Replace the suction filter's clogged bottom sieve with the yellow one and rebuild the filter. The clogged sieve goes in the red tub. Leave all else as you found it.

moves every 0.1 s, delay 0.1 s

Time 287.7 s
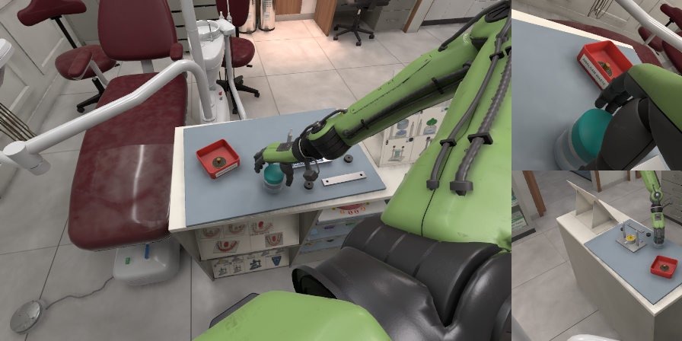C554 R515634343497600501413497549082t515498624i521595625m504595625r487595622e586532324

R499518500e499519500
R499509500e499510500
hold
hold
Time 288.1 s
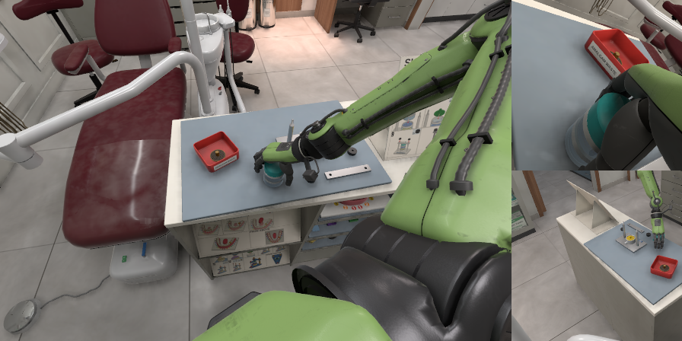C554 R514634343497600501413497549082t515498624i521595625m504595625r487595622e585531324

hold
hold
Rt500503500i500496500m500497500r500498500
Rt500511500i500488500m500489500r500490500
Rt500512500i500487500m500488500r500489500
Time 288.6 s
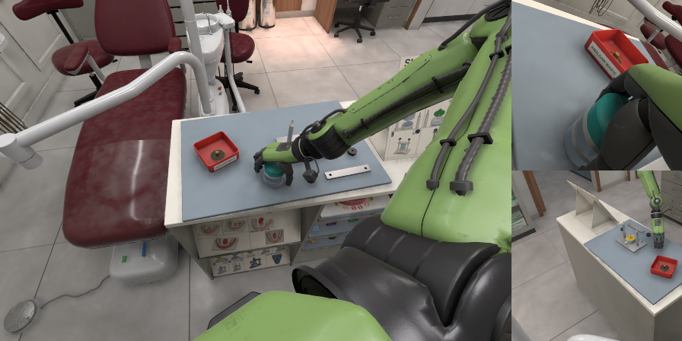C554 R515634343497600501413497549081t515499624i521594625m504594625r487595622e585531324

Rt500511500i500487500m500488500r500489500
Rt500509500i500495500m500495500
Rt500499500i500496500m500495500r500495500
Rt500508500i500495500m500498500r500493500
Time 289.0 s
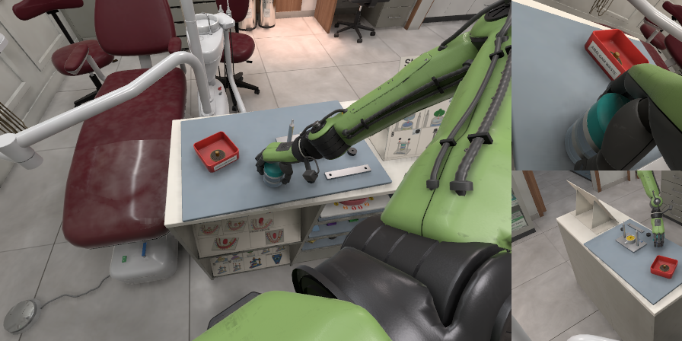C554 R515634343497600501413497549055t515511625i521580625m504581625r487582622e586531324

Rt501522497i500487498m501494499
Rt502536492i500481497m501492498
Rt503535492i499480496m500491498
Rt503536490i499477495m500487497r500497500
